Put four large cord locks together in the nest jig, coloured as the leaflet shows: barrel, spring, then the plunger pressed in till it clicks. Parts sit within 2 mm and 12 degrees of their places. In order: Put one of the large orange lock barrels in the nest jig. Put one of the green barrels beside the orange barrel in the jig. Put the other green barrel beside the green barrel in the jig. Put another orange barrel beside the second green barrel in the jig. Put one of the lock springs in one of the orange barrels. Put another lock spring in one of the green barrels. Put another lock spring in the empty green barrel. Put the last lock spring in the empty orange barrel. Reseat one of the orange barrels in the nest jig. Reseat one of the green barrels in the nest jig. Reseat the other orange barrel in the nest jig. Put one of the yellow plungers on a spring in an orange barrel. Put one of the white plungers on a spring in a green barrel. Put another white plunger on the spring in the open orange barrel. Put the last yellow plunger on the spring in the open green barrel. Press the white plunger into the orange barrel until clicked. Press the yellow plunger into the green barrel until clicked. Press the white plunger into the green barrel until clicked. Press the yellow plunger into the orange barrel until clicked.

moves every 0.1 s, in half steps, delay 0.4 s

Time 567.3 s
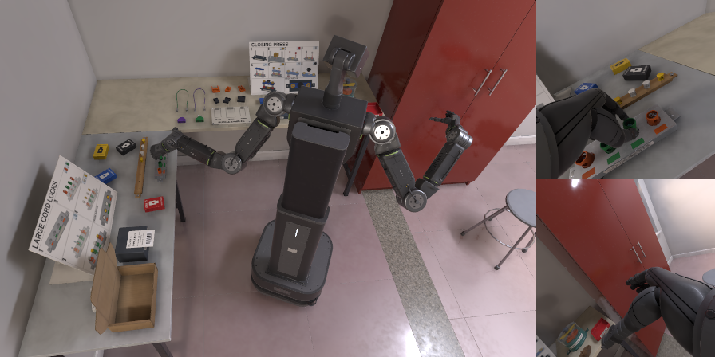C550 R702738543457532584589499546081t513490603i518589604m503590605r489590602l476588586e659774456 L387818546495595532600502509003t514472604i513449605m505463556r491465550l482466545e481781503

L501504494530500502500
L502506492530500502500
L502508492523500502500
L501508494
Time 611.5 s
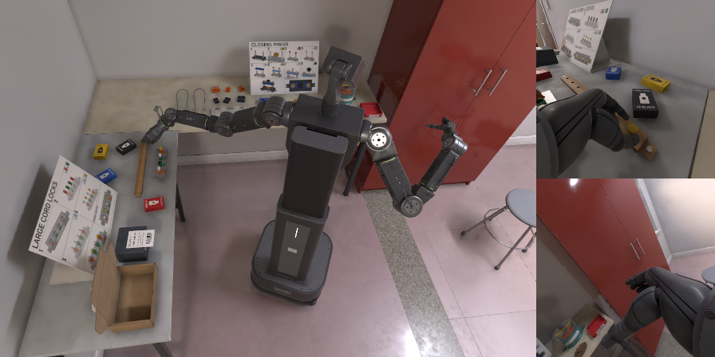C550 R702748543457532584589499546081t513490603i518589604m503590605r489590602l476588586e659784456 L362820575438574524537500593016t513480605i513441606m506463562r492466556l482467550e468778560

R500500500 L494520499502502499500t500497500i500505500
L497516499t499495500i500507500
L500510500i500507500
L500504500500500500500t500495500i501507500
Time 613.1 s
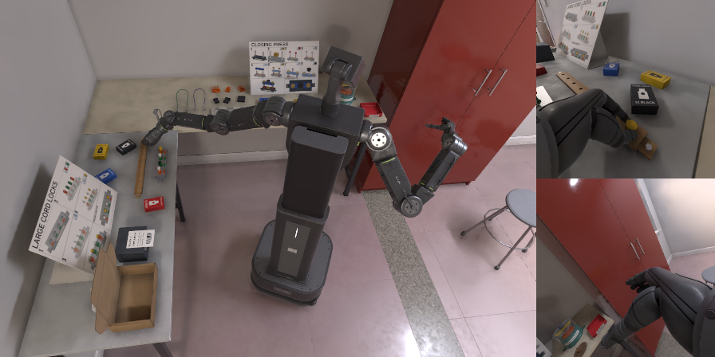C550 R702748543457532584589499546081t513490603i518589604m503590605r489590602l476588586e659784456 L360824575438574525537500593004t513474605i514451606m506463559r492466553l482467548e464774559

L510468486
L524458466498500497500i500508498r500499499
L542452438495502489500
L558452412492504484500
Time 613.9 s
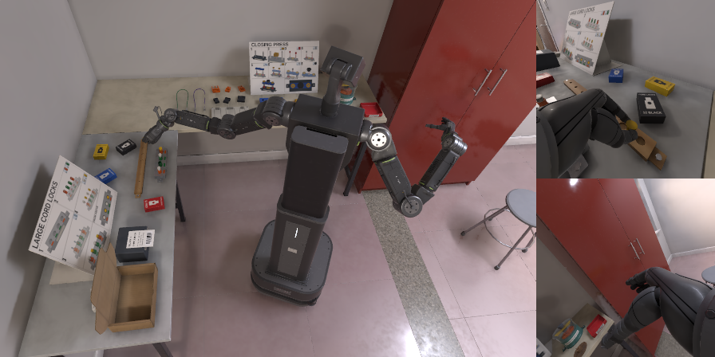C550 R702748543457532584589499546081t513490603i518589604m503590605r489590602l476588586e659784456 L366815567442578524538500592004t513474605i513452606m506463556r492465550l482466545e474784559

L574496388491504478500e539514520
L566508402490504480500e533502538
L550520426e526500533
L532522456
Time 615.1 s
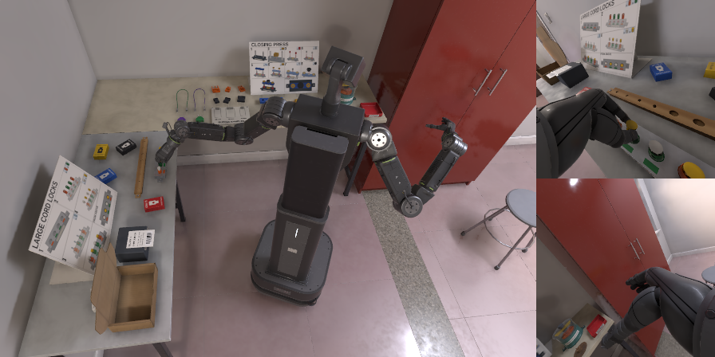C550 R702748543457532584589499546081t513490603i518589604m503590605r489590602l476588586e659784456 L388814534460590519543500590004t513474605i513452606m506463556r492465550l482466545e488793561

hold
L499498498
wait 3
L501500497503510501500
L501500497504518502500
L501500494505524504500
L502500496505526504500
L501504497
L500506500
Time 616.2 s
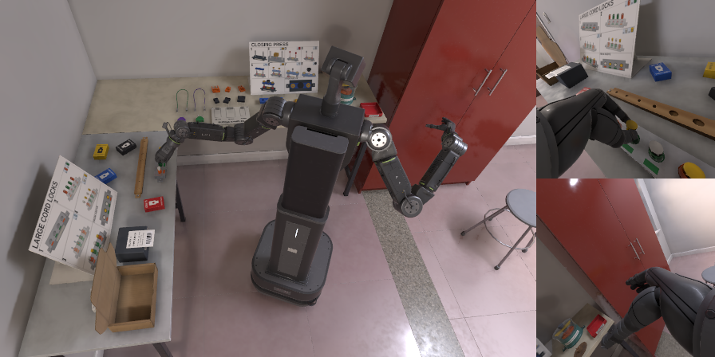C550 R702748543457532584589499546081t513490603i518589604m503590605r489590602l476588586e659784456 L388814534461590521546499589004t513474605i513452606m506463556r492465550l482466545e488794561

L500508500
L500508500
L498506501503502505500
L497504499507500512500
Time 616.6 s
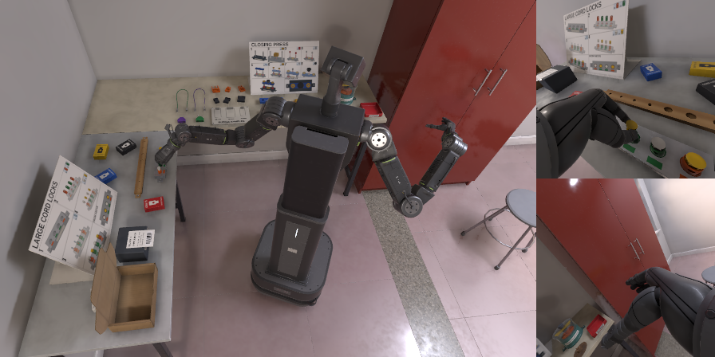C550 R702748543457532584589499546081t513490603i518589604m503590605r489590602l476588586e659784456 L388814534462588527556498583004t513474605i513452606m506463556r492465550l482466545e489796558

L501504497516500521500
L505506497521500529500
L508506495520500528500
L508508495514500522500
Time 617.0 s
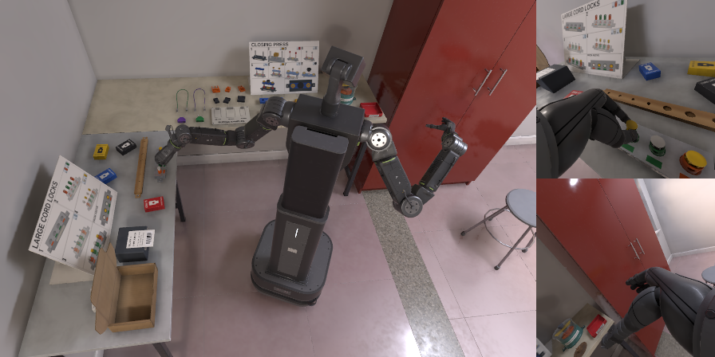C550 R702748543457532584589499546081t513490603i518589604m503590605r489590602l476588586e659784456 L388816534460587529556498583004t513474605i513452606m506463556r492465550l482466545e490796558

L506506494507504512500
L502506496503506505500
L501504497501506502500
L500502500500504500500
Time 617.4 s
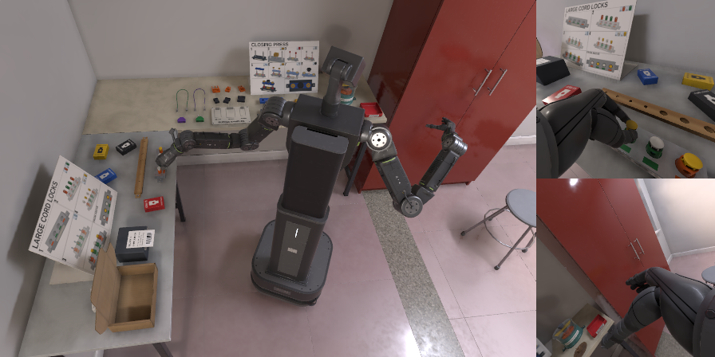C550 R702748543457532584589499546081t513490603i518589604m503590605r489590602l476588586e659784456 L388816534448577537557498582004t513474605i513452606m506463556r492465550l482466545e495799557

Lt499492498
L500500500
hold
hold
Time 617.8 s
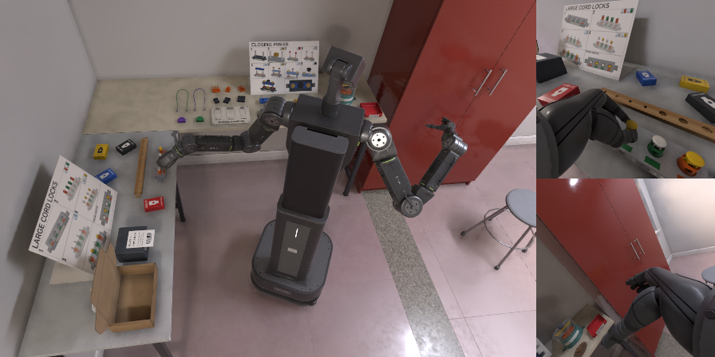C550 R702748543457532584589499546081t513490603i518589604m503590605r489590602l476588586e659784456 L389817533448575540559498581004t513474605i513452606m506463556r492465550l482466545e497800555

L500502500t501496499i501504499
Lt501500500i500501500
L500502500t500501500i500499500
Lt500502500i500499500
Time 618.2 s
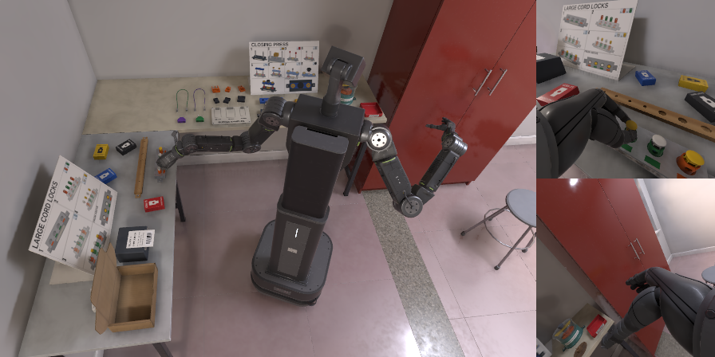C550 R702748543457532584589499546081t513490603i518589604m503590605r489590602l476588586e659784456 L389817533448575540559498580004t512474605i513452606m506463556r492465550l482466545e497800555

Lt500502500i500498500
Lt500503500i500497500
Lt500507500i499490499m500500502r500500502l500500501
Lm500499503r500501504
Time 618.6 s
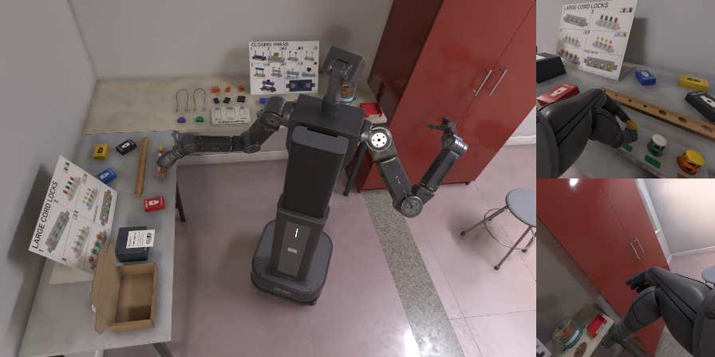C550 R702748543457532584589499546081t513490603i518589604m503590605r489590602l476588586e659784456 L389817534448575540559498580006t512475605i513450607m506463556r492465550l482466545e497800555

Lt500503500m500500503
Lt501499500m499499503r500500504l500500501
Li500500499r500500502l500500501
Li500501500m500500502r500500502l500500501
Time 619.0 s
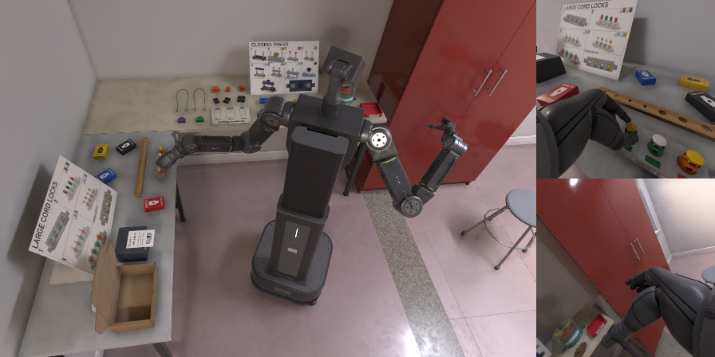C550 R702748543457532584589499546081t513490603i518589604m503590605r489590602l476588586e659784456 L389817533448575540559498580013t512480605i513445606m506463557r492466550l482466545e497800555

L500498500l500500501
L500494500497502499500l500500501
L500488500490504499500m500500501l500500501
L502486499483508499500l501501503
L502484496473512498500m500500501
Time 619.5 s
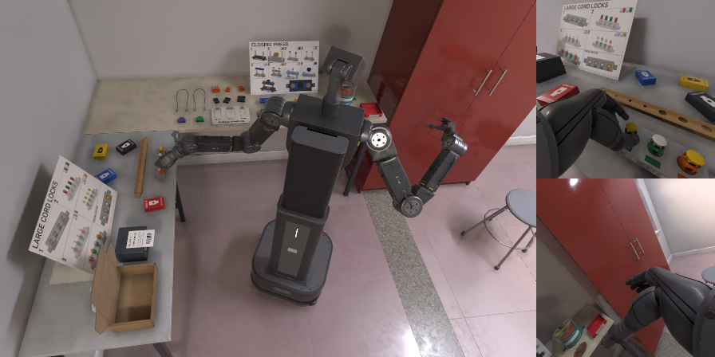C550 R702748543457532584589499546081t513490603i518589604m503590605r489590602l476588586e659784456 L389817533448575540559498580016t513481605i512441606m505463561r492466555l482466547e497800555

L504482495465516496500
L506484491457520496500
L508486490457520496500
L510490486455520495500
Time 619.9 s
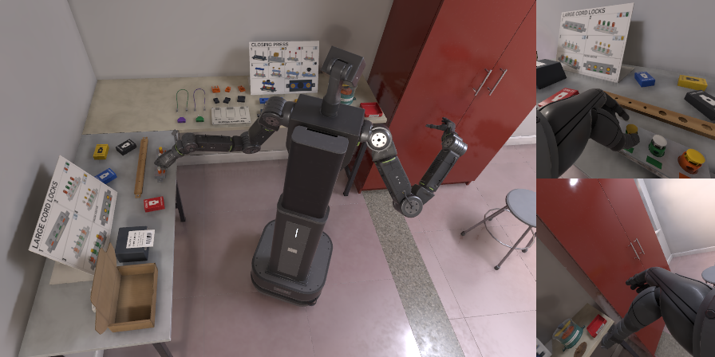C550 R702748543457532584589499546081t513490603i518589604m503590605r489590602l476588586e659784456 L389815533450579536562504578016t513481605i512441606m506463561r492466556l482467550e497800554

L510492486455520495500
L512496485455522495500
L512498485455522495500
L512500485455522495500
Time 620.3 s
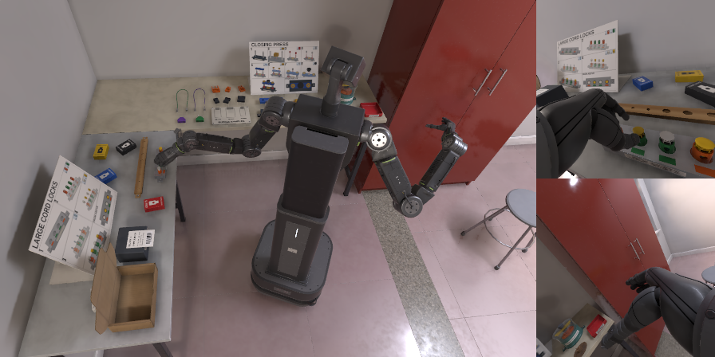C550 R702748543457532584589499546081t513490603i518589604m503590605r489590602l476588586e659784456 L390813531455587521571521568016t513481605i512441606m506463562r492466556l482467550e498802549

L513504487455520495500
L511508488460518497500
L508508490470514498500
L506508494483510499500
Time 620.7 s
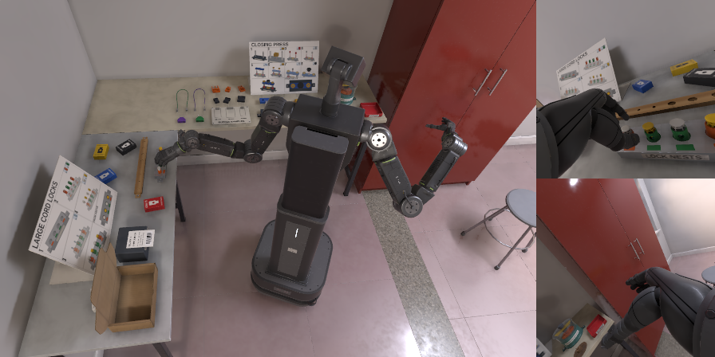C550 R702748543457532584589499546081t513490603i518589604m503590605r489590602l476588586e659784456 L392813529458591505578533553016t513481605i512441606m506463562r492466556l482467550e500804544

L502508496
hold
hold
L500502500
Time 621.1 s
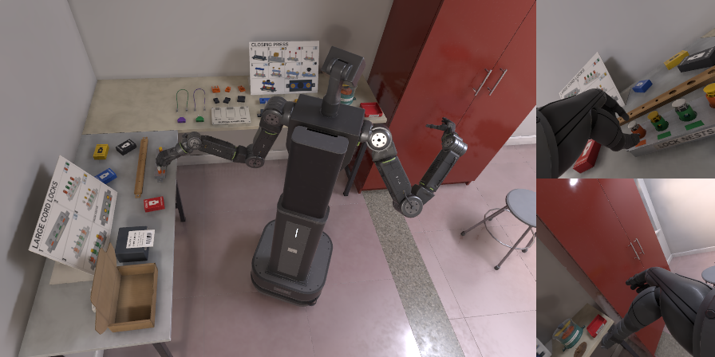C550 R702748543457532584589499546081t513490603i518589604m503590605r489590602l476588586e659784456 L394814526460591488583542536016t513481605i512441606m506463562r492466556l482467550e503806537

hold
hold
hold
L500504500497498499500
L501510502e502500496
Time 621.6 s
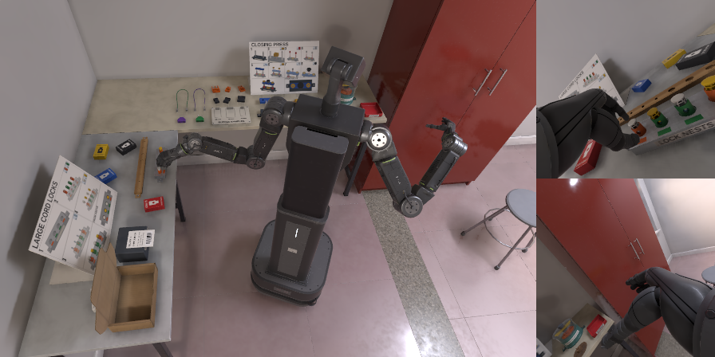C550 R702748543457532584589499546081t513490603i518589604m503590605r489590602l476588586e659784456 L394815526460591488584542535016t513481605i512441606m506463562r492466556l482467550e504806536

L501514502
L503516501
L504518502
L507520503
L509522504
L509524504i501504499
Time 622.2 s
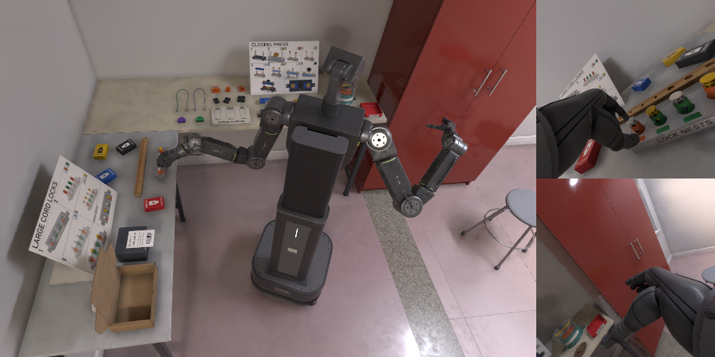C550 R702748543457532584589499546081t513490603i518589604m503590605r489590602l476588586e659784456 L395816526460591486583542536016t513481605i512441606m506463562r492466556l482467550e504806536

L507524503i501507499
Li502511499
L498518501i502515499
Li502517498
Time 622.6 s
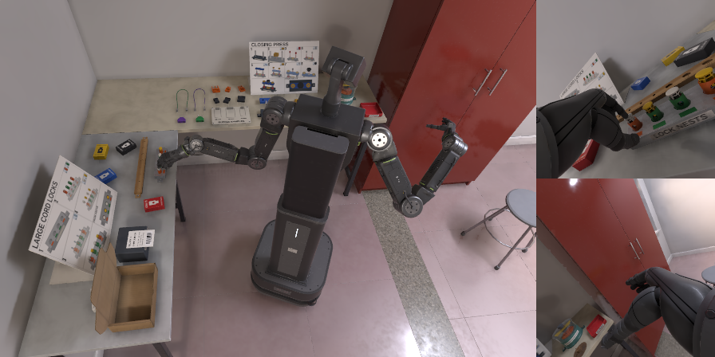C550 R703748543457532584589499546081t513490603i518589604m503590605r489590602l476588586e659784456 L396818526459590486583543535019t513481605i512434606m506463562r492466556l482467550e506806536

Li502519498
Li502520497
L497506499i502522497
L497490499i502523496
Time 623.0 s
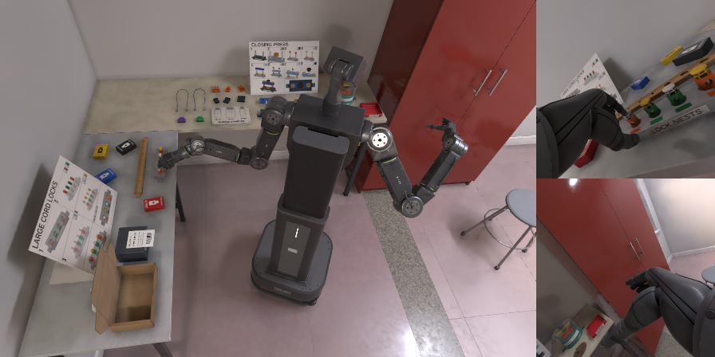C550 R703749543457532584589499546081t513490603i518589604m503590605r489590602l476588586e659784456 L397819527458590486583544535021t513481605i512431606m506463562r492466556l482467550e507807536

L496480505i502523495
L493478516i503521495
L488482534i502509497
L484488553i499491503
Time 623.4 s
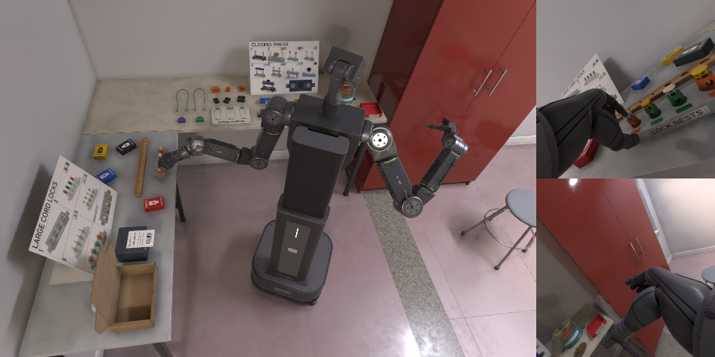C550 R703749543457532584589499546081t513490603i518589604m503590605r489590602l476588586e659784456 L397818526458590486582544535020t513481605i512433606m506463562r492466556l482467550e507807536

L483496556i498486504
L487506546i498486504
L493512526
L497516511
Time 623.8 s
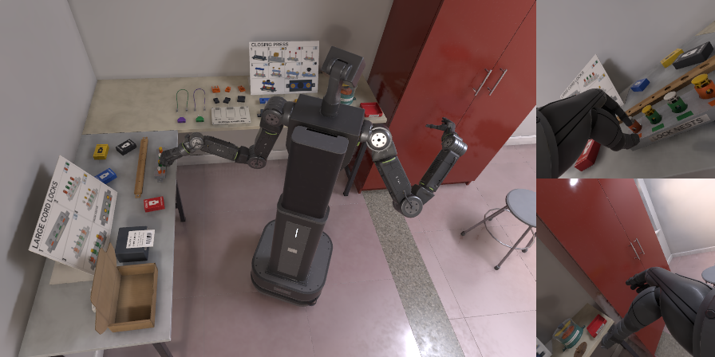C550 R702748543457532584589499546081t513490603i518589604m503590605r489590602l476588586e659784456 L395815529460590486583542535008t513480605i515457601m506463562r492466556l482467550e504806539

L502518503
L505520504
L508522505
L509524504i500502499
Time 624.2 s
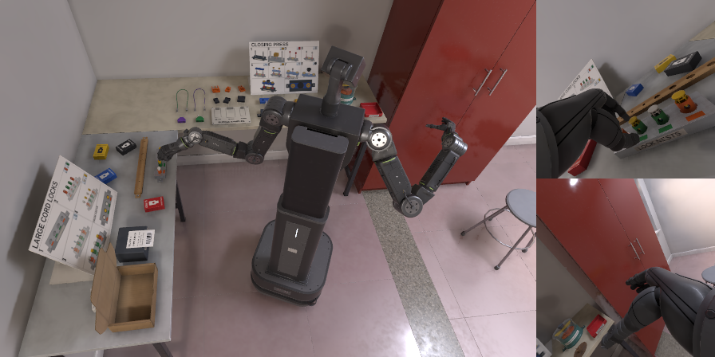C550 R702748543457532584589499546081t513490603i518589604m503590605r489590602l476588586e659784456 L393816536460591486583542536015t513480605i513442606m506463562r492466556l482467550e503805543

L507524503i500505499
L503522501i501509499
Li501512499
Li501515499
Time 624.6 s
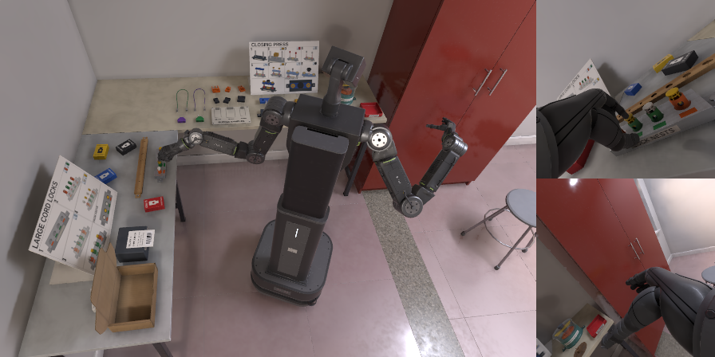C550 R703748543457532584589499546081t513490603i518589604m503590605r489590602l476588586e659784456 L394818537459590486583543535019t513480605i512435606m506463562r492466556l482467550e505805543

Li502517498
Li502518498
L499514498i502519497
L497502499i502520497
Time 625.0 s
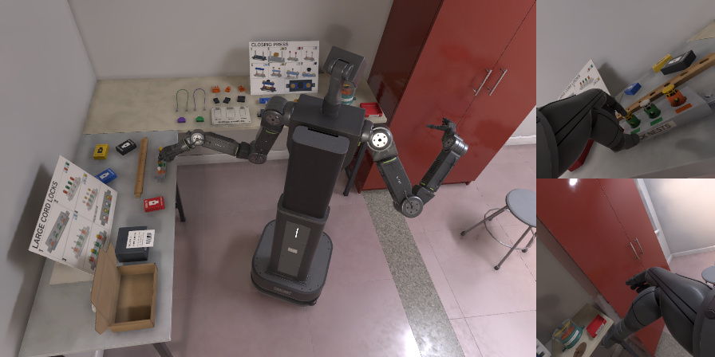C550 R703749543457532584589499546081t513490603i518589604m503590605r489590602l476588586e659784456 L395819538458590486583544535021t513481605i512431606m506463562r492466556l482467550e506805543

L498486501i502521496
L495480508i503521496
L494480520
L485484540i500501500
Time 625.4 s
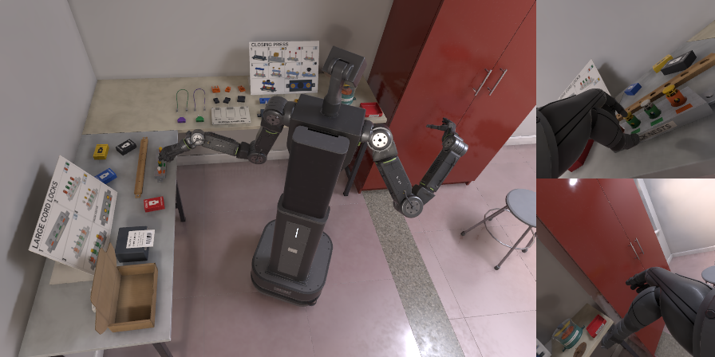C550 R703749543457532584589499546081t513490603i518589604m503590605r489590602l476588586e659784456 L395818537458590486582544535019t513481605i512434606m506463562r492466556l482467550e506805543

L481490557i499489503
L484500553i498487503
L488508538i499490502
L496514519i499495501
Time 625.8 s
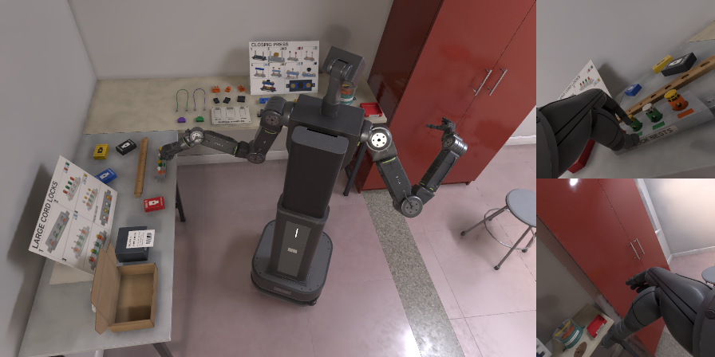C550 R702748543457532584589499546081t513490603i518589604m503590605r489590602l476588586e659784456 L395816539460590486583543535009t513481605i515454602m506463562r492466556l482467550e504805544

L498516508
L504518502
L507520503
L509522504
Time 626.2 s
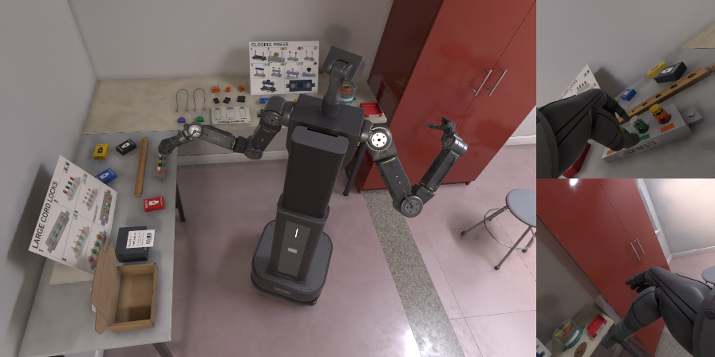C550 R702748543457532584589499546081t513490603i518589604m503590605r489590602l476588586e659784456 L392816547460591486583542536015t513480605i513442605m506463562r492466556l482467550e502803550

L509526504
L506524501i501506499
L502522499i501509499
Li501513499
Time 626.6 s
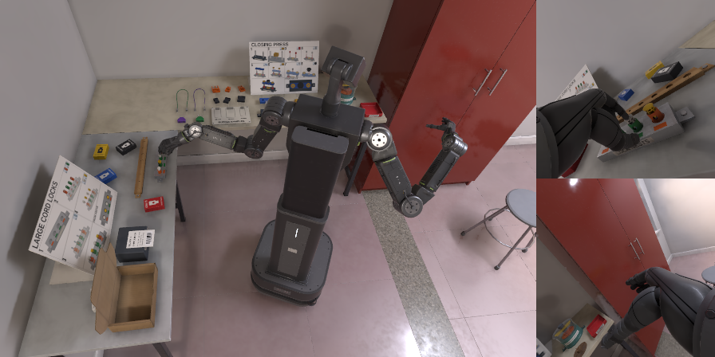C550 R703748543457532584589499546081t513490603i518589604m503590605r489590602l476588586e659784456 L393817548459590486583543535018t513480605i512437606m506463562r492466556l482467550e503803550

Li501515498
Li502516498
Li502518498
L499510498i502519497
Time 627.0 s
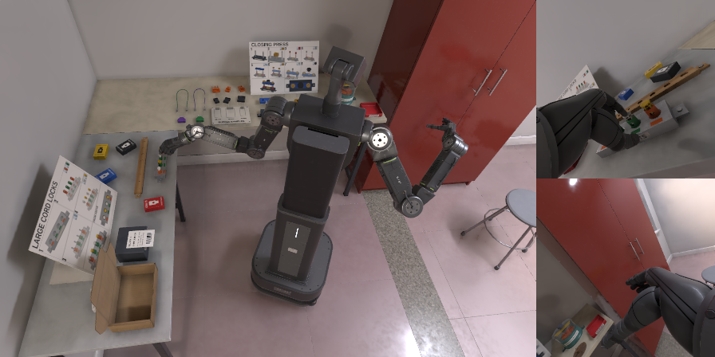C550 R703749543457532584589499546081t513490603i518589604m503590605r489590602l476588586e659784456 L394818549458590486583544535021t513481605i512431606m506463562r492466556l482467550e504804550

L497494499i502520497
L495482503i502521496
L494478513
L490480530i502511497
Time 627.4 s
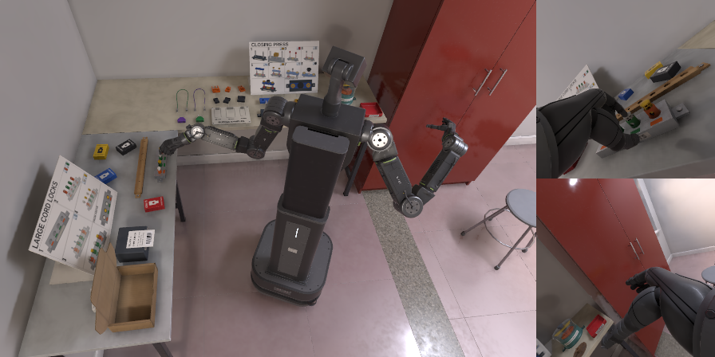C550 R703749543457532584589499546081t513490603i518589604m503590605r489590602l476588586e659784456 L394818549458590486582544535020t513481605i512433606m506463562r492466556l482467550e504804550

L484486550i500494502
L483494556i499488503
L485506545i498488503
L491512527i499493501
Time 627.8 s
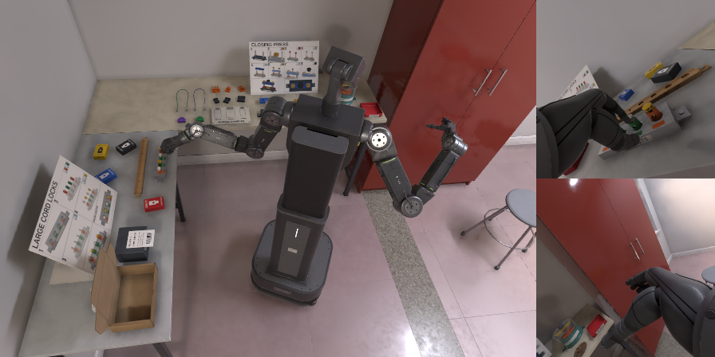C550 R702748543457532584589499546081t513490603i518589604m503590605r489590602l476588586e659784456 L393816549459590486583543535010t513481605i514452603m506463562r492466556l482467550e503803551

L496516512e498500497
L500516504
L507518503
L509520504
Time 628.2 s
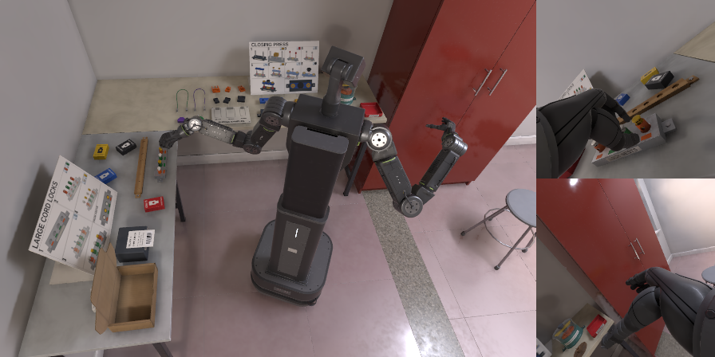C550 R702748543457532584589499546081t513490603i518589604m503590605r489590602l476588586e659784456 L391815558460591486583542536015t513480605i513443605m506463562r492466556l482467550e500801556

L511524503
L508524502
L503522501i500507500
L500520500i500510500
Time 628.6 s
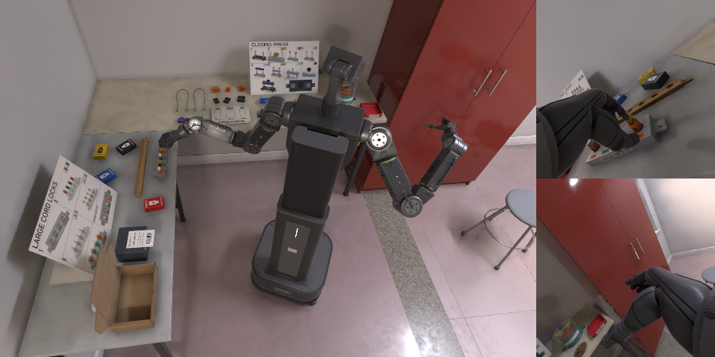C550 R702748543457532584589499546081t513490603i518589604m503590605r489590602l476588586e659784456 L391817559459590486583543535017t513480605i513439605m506463562r492466556l482467550e501801556

Li501513499
Li501515499
Li501517498
Li501518498
